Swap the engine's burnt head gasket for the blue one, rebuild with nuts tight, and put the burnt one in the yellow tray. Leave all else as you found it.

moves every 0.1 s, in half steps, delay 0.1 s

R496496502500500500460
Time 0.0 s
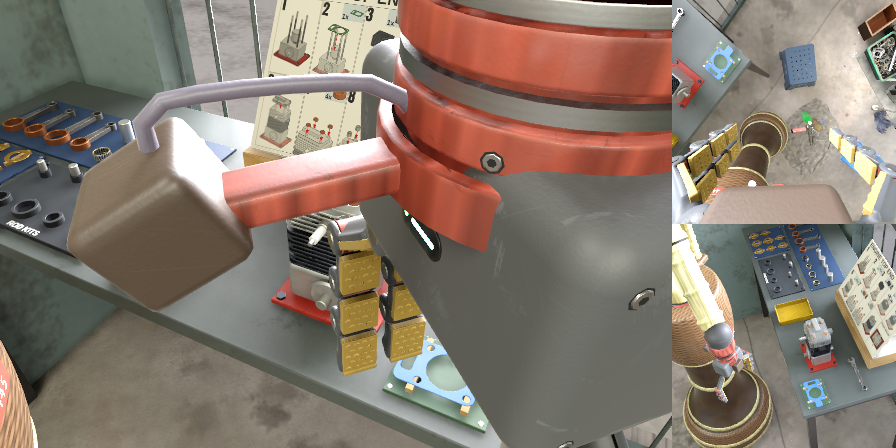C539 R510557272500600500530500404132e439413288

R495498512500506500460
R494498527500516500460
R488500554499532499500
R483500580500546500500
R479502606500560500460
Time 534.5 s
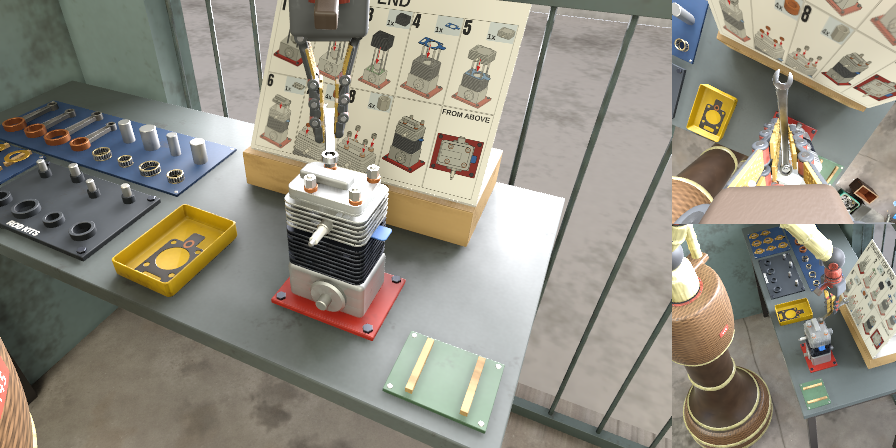C539 R500582405498600500600502493012e447438354

R526498489500530494500
R518498489500520494500
R514498491
hold
hold
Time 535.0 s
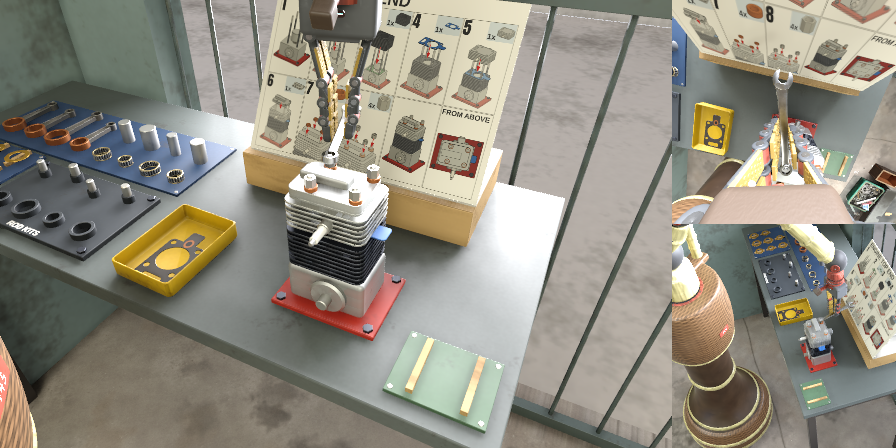C539 R503582404498600501598502478012e448439354

R515498489498510496500
R516498488500516497500
R519498488500520497500
R519498485498520496500
R519498485498520496500
R519498485498520496500
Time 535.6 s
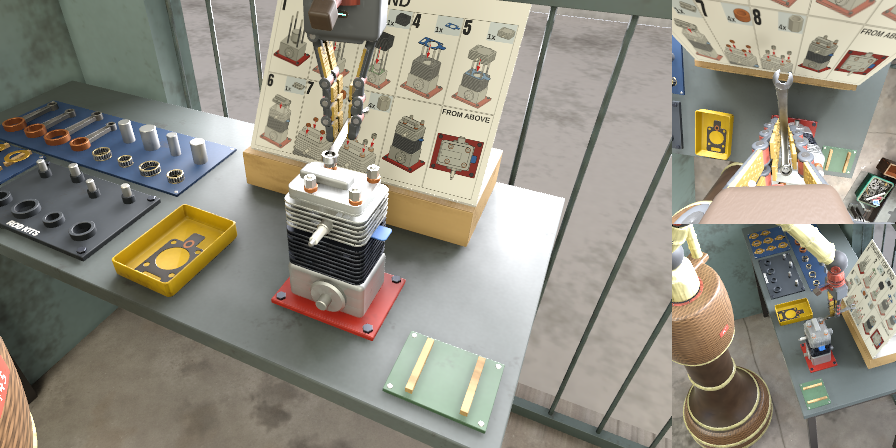C539 R504582404498600501595502469012e448439353

R519498485498520496500
R518498484497522497500
R519498482497522497500
R519498482497520497500
R518498481497520497500
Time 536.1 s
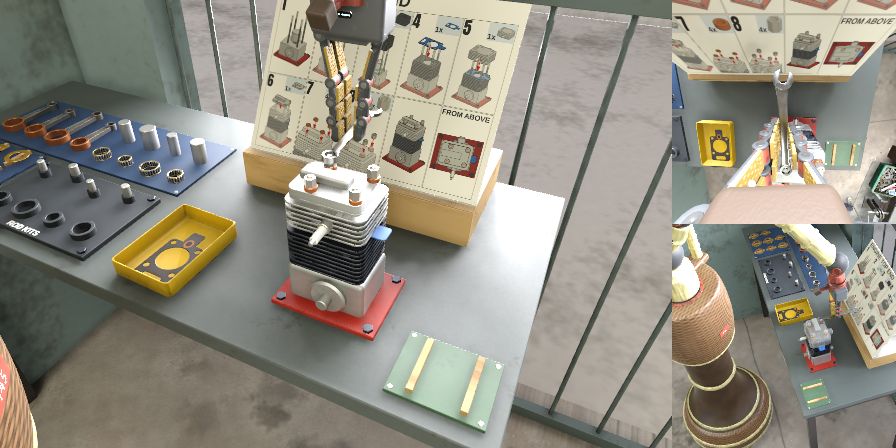C539 R507581403498600502590502457012e450439353

R518498481497520497500
R518498481497520497500
R516498480497520497500
R518498478497522497500
R516498477497522497500
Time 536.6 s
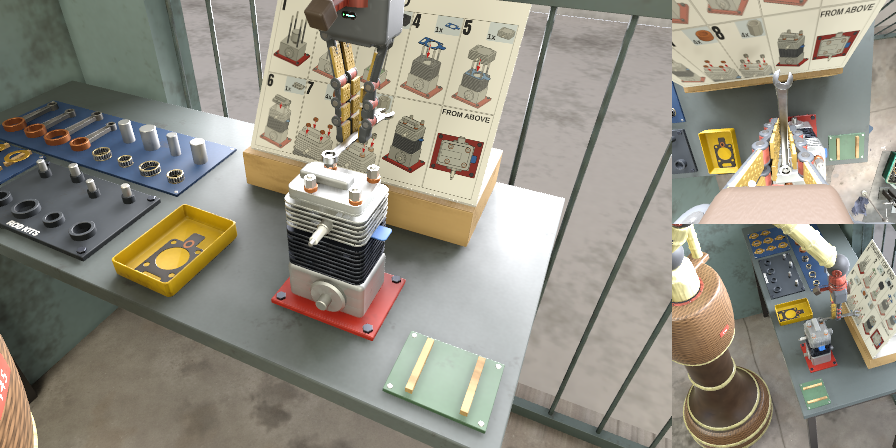C539 R509581402499600502584502446012e450439352

R516498477496520496500
R516500477496522496500
R519500474494526497500
R520500472494528497500
R501496496500498500500
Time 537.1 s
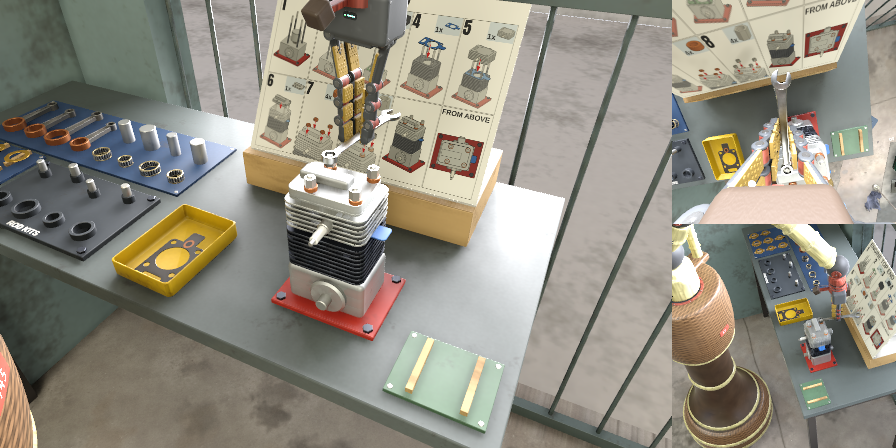C539 R509581401498600503577503437014e451439351

hold
hold
R501496493498506496500
hold
R501498493497504497500
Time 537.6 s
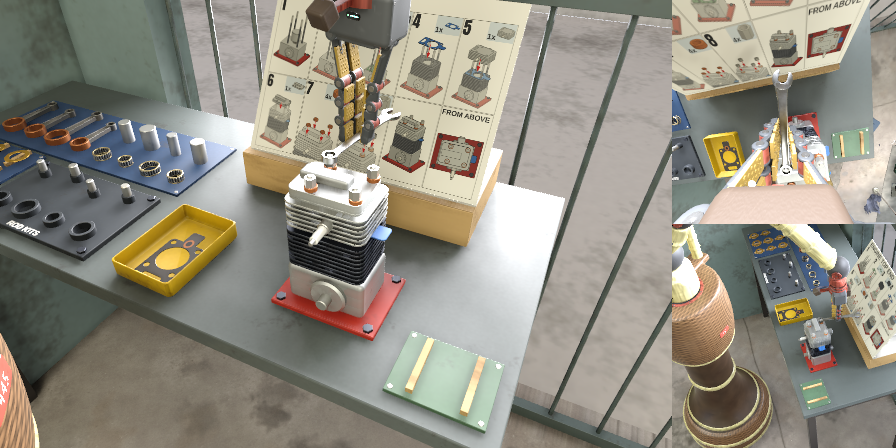C539 R509581401497600504580504440012e451439351

R498498496494496495500
R496498499491488492500
R492498500493482493500
R490498502496482496500
R494496500499486499500
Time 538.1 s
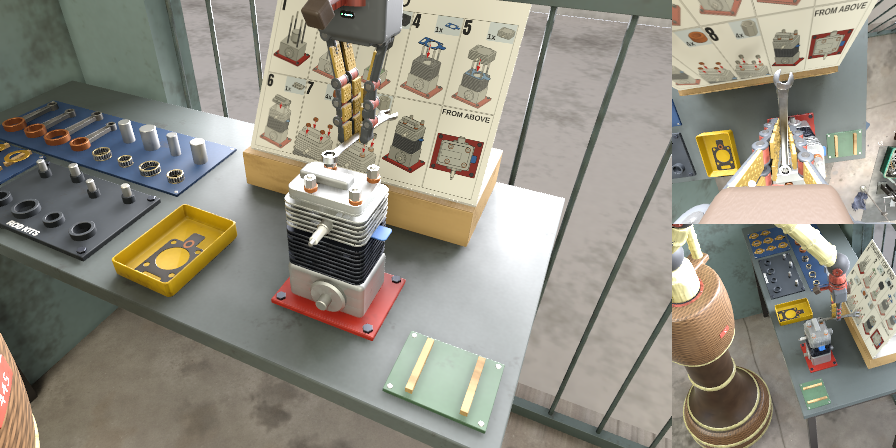C539 R509582402501600499584499445012e449439353

R497496497
hold
hold
hold
R500492497501498501500
R500490497
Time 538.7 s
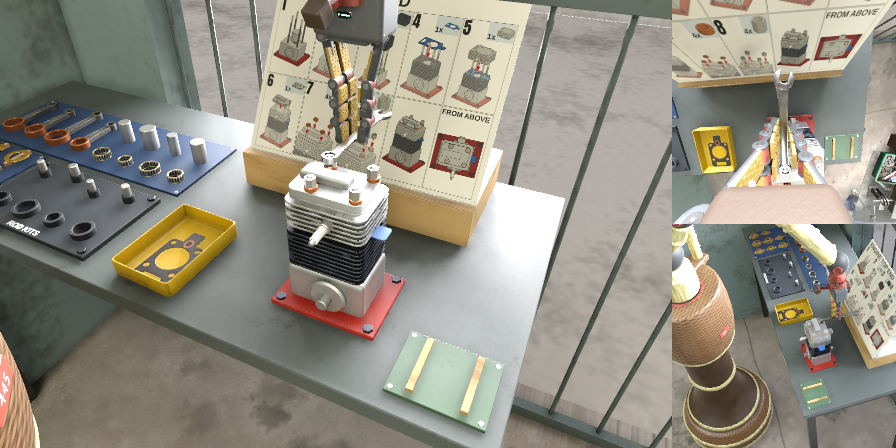C539 R508582402501600499587498450012e449439354

R500488497501500501500
R498486496
R498486496
hold
R499494499
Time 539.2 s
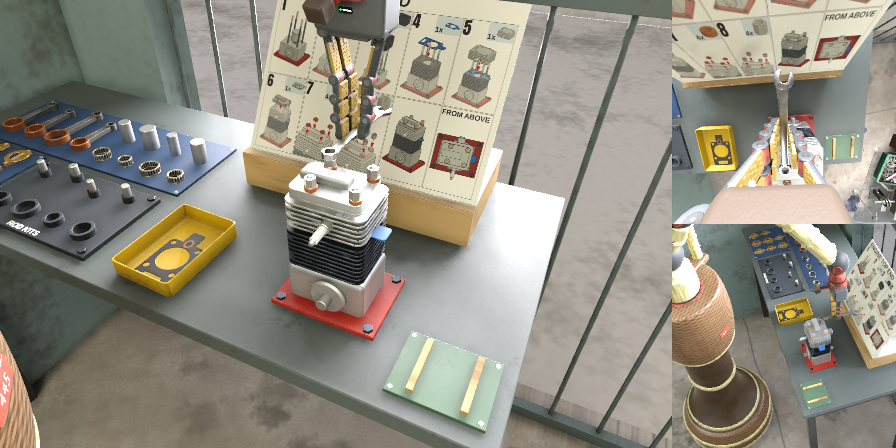C539 R508580402500600500587500450012e448438353

hold
hold
hold
hold
hold
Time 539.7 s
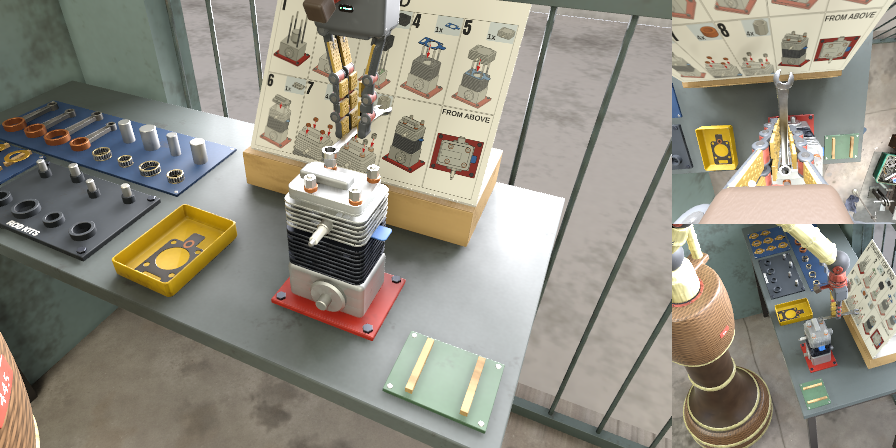C539 R508580402500600500587500450012e448438353

R497494497
R496494499
hold
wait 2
R498478496
R501460496501498499500
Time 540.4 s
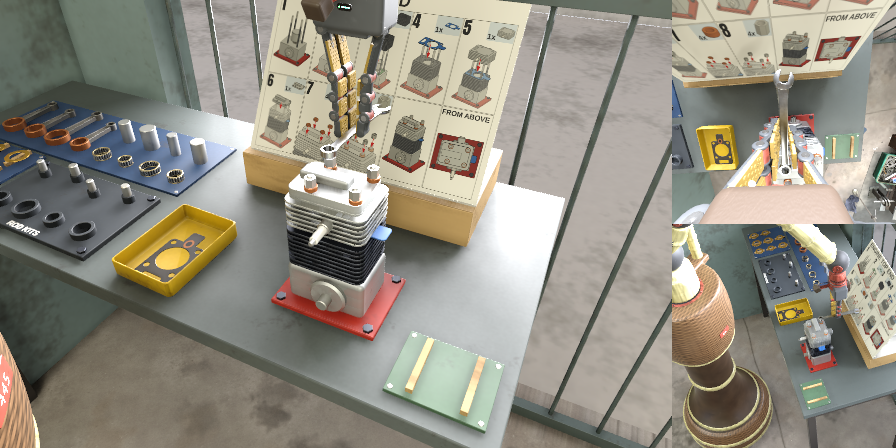C539 R508580403500600500587500450012e448438353

R512452492501484499500
R526460486500466500500
R553476481499440501500
R578488477499418501500
R595498471500400500500
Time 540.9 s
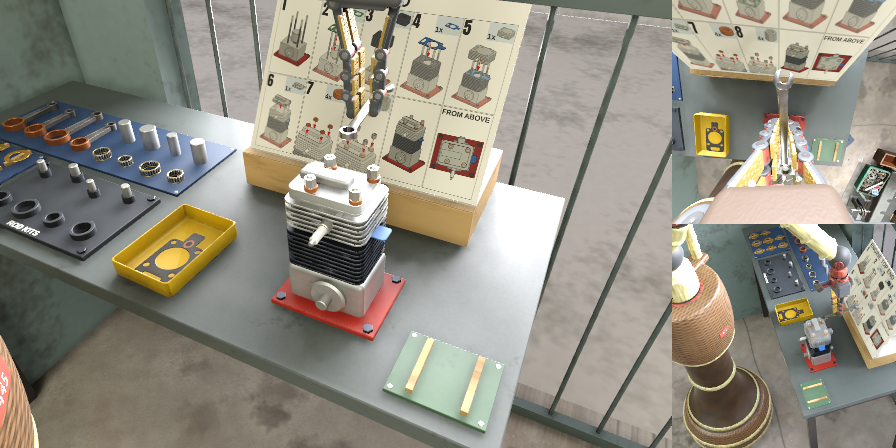C539 R513571401501600500596499471012e449435350

R601496468501392499500
R599496466501388499500
R596494466500390497500
R588500470500398497500
R575510474500414497500
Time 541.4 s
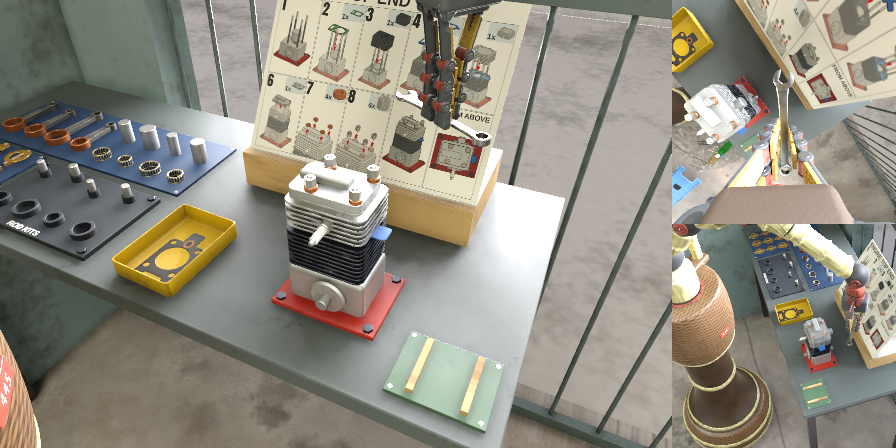C539 R538572394499600500582501558012e462445347

R552538482501440499500
R526568489501466499500
R507598495
R500616497
R497626497
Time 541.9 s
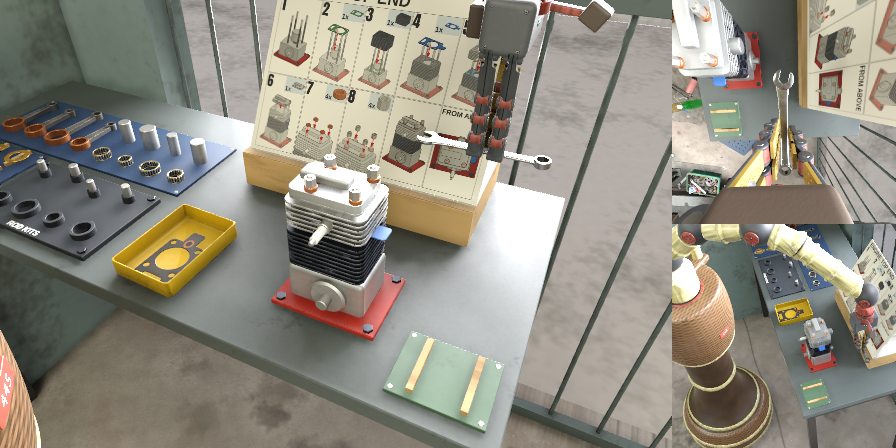C539 R550584390499600500547500588012e471458347

R497630497
R497628497
R494624497
R494604497
R496582499
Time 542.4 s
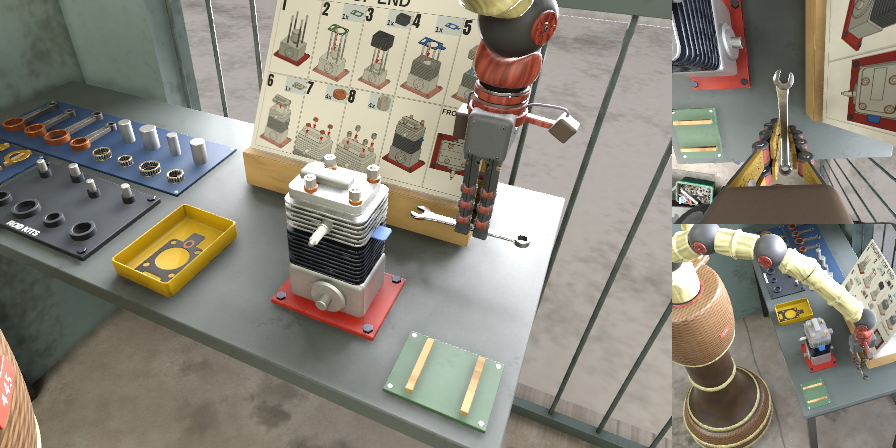C539 R550617390499600500547501588012e478481350

R496554499
R496534499
R497514497
hold
hold
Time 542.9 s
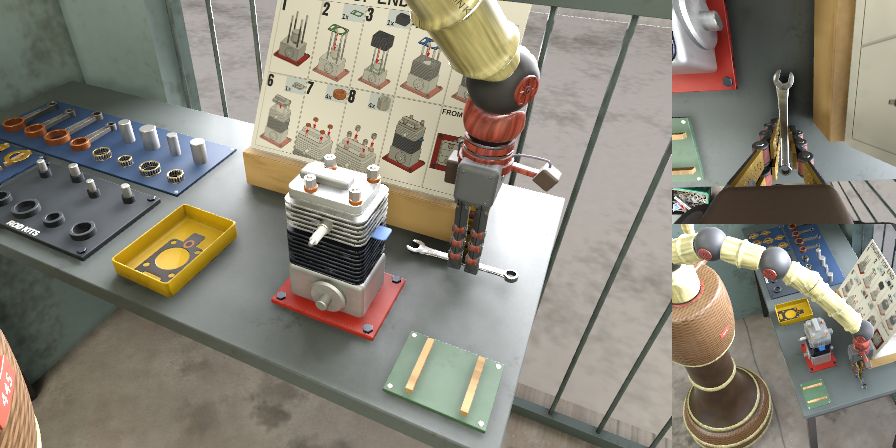C539 R550631390500600500547500588012e479492351

hold
R499498499
R499500499
R497502497
R498502496
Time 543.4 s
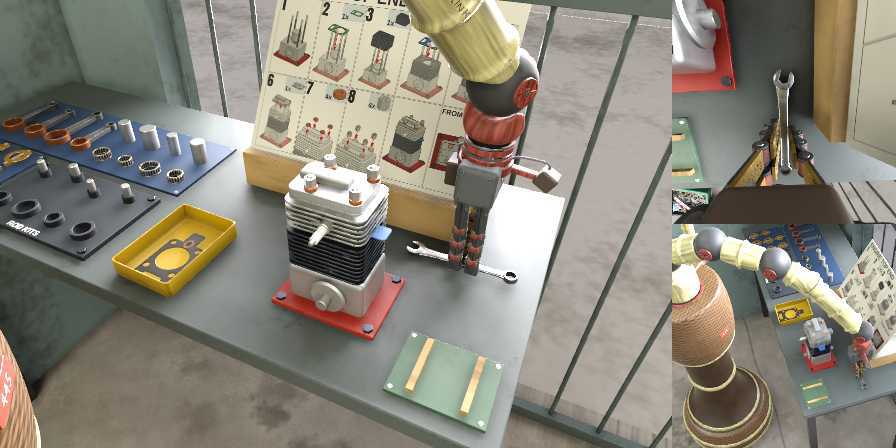C539 R550631390500600500547500588012e479492351

R498504496
R498504496
R497502497
R497494497
hold
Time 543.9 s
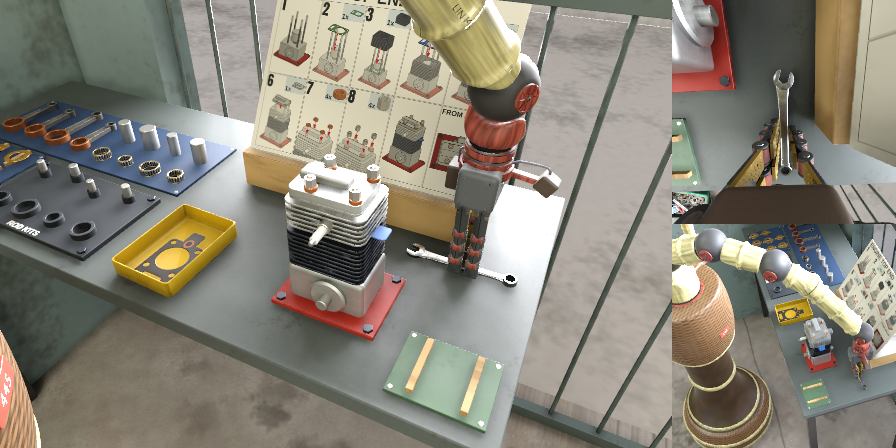C539 R550633390499600501547500588012e480494351

hold
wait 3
R499496499500500500512
hold
hold
hold
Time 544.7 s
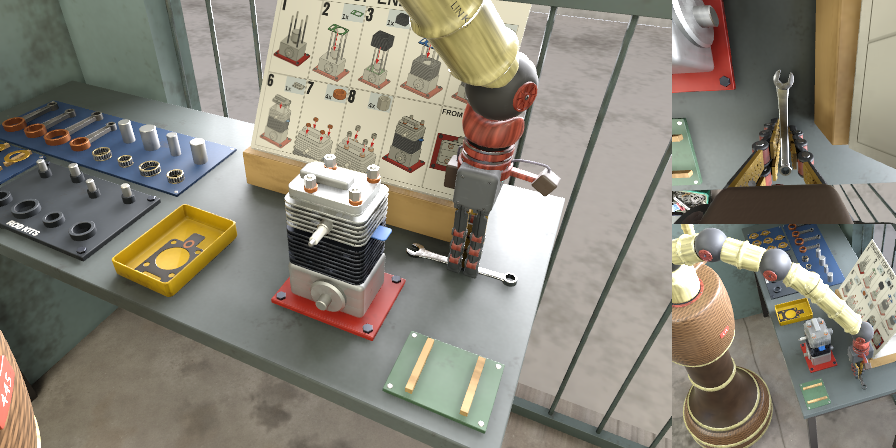C539 R550632390500600500547500588012e479494352

hold
hold
R497496497
hold
hold
hold
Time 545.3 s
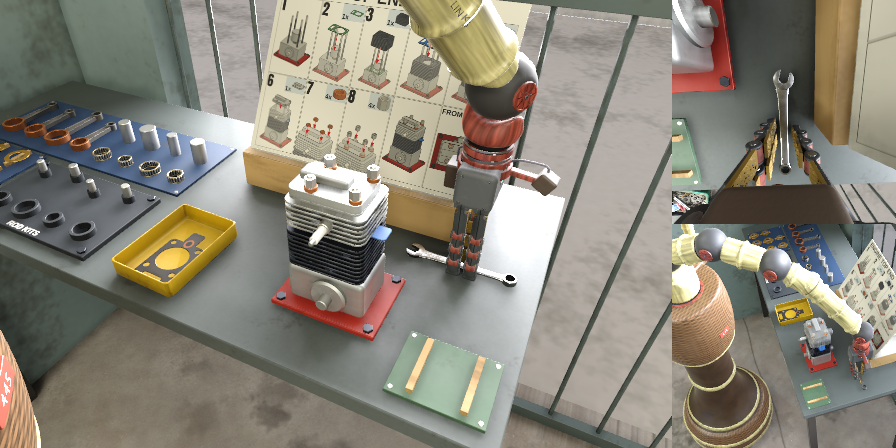C539 R550632390500600500547500588024e479494352

R497478497
R497456497
R499424499
R497402497
R499378499
R499366499500500500500
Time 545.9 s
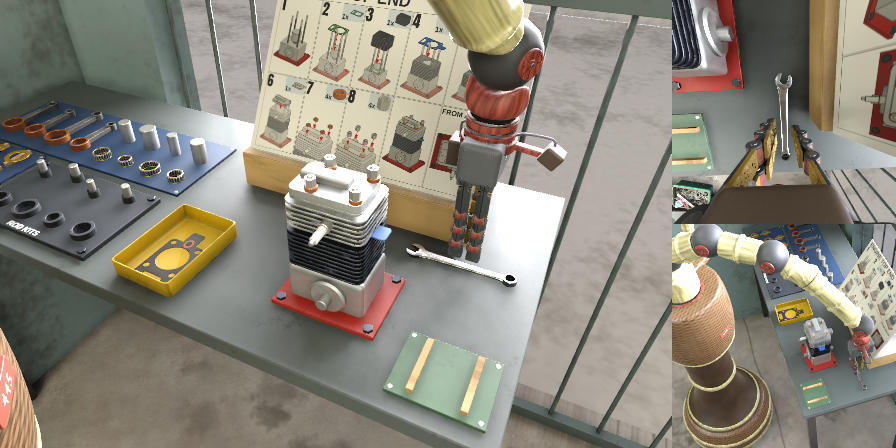C539 R550620390500600500547500588024e478483351

R500362497
R498364496499500501526
R500364497
R499362499
R494362495
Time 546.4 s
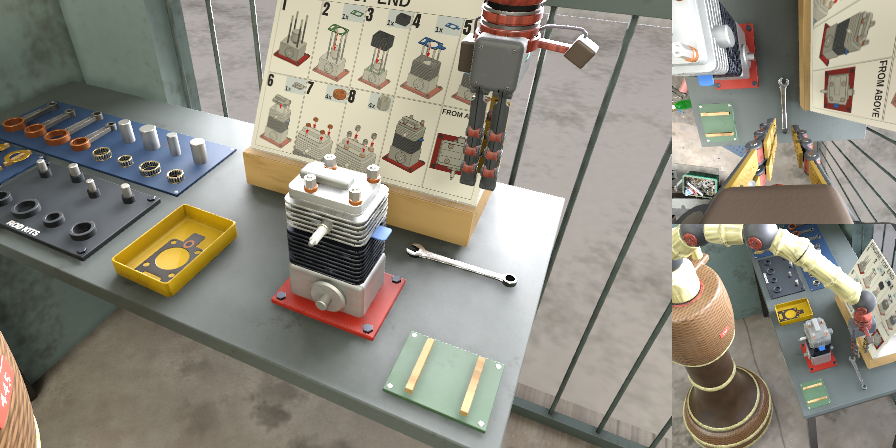C539 R550588390501600500547499588024e471459347

R484368491
R461384478
R438404464500500500540
R419434452500500500533
R413456450
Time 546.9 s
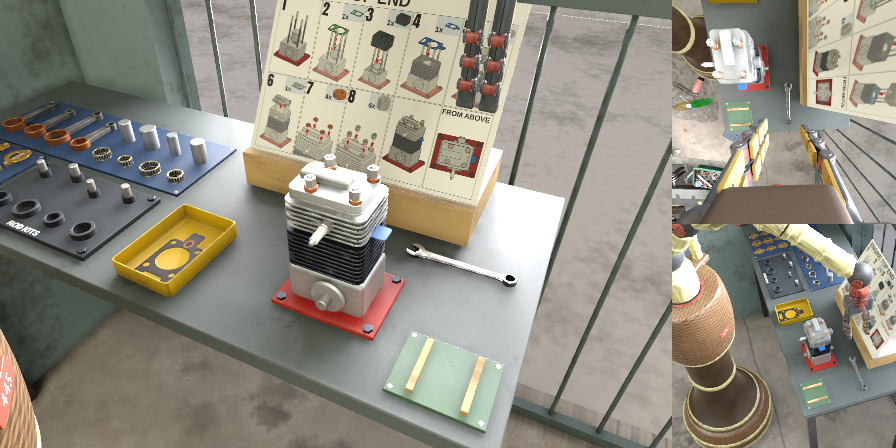C539 R543559387501600500547499588056e460438341

R425478458
R448486471
R475494485
hold
hold
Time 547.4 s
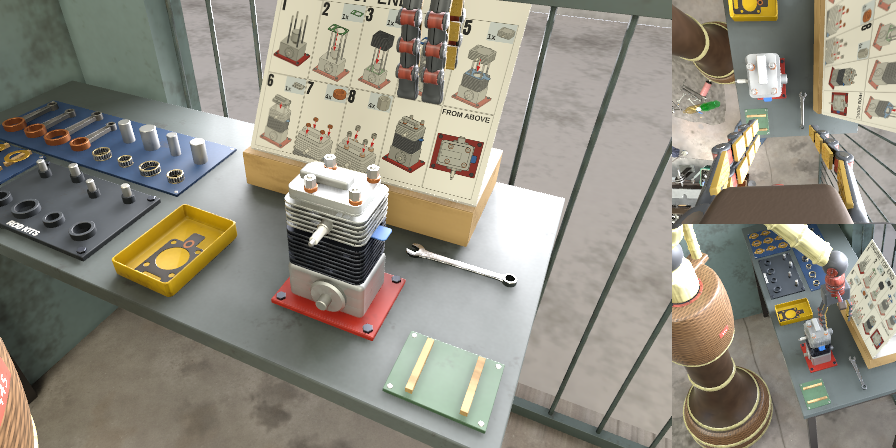C539 R528553378501600500548499588080e449425335

hold
hold
R494494495
hold
hold
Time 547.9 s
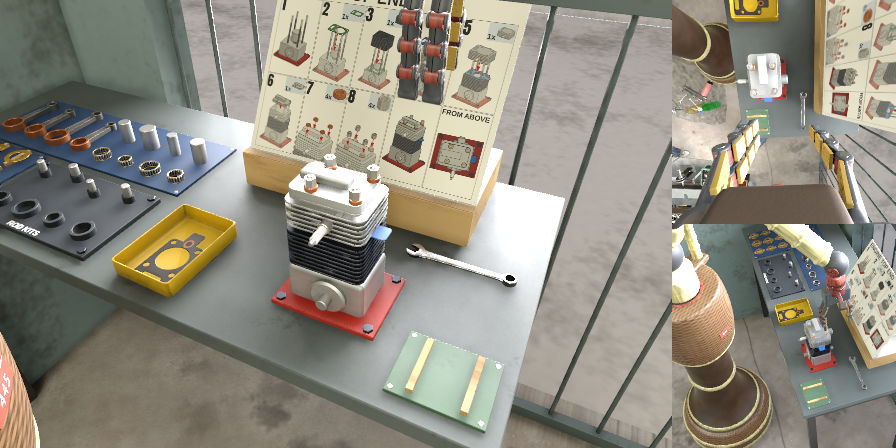C539 R528553378501600500547500588080e449425335

hold
hold
hold
hold
hold
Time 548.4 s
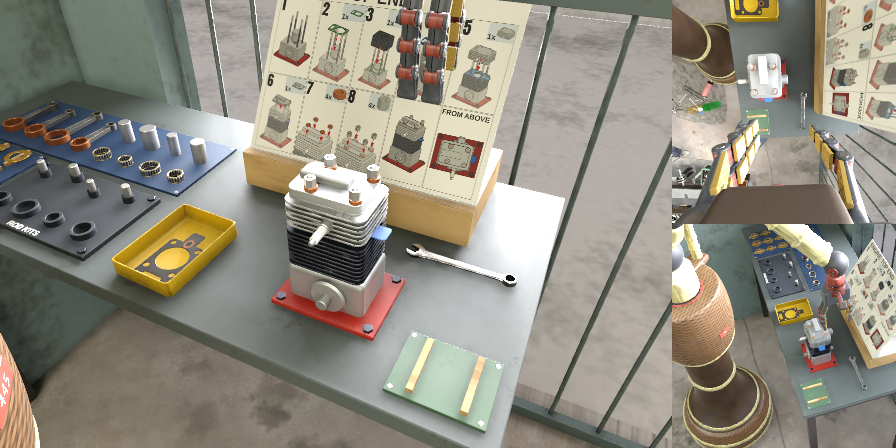C539 R528553378501600500547500588080e449425335

hold
hold
hold
hold
hold
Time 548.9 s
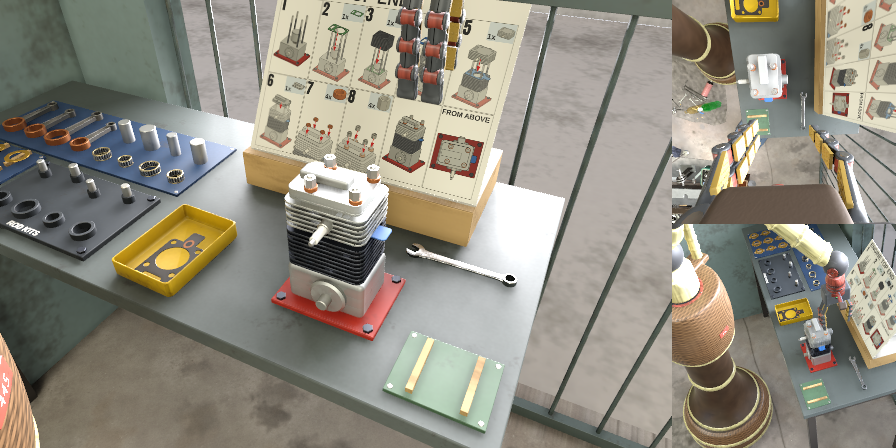C539 R528553378501600500547500588080e449425335

done
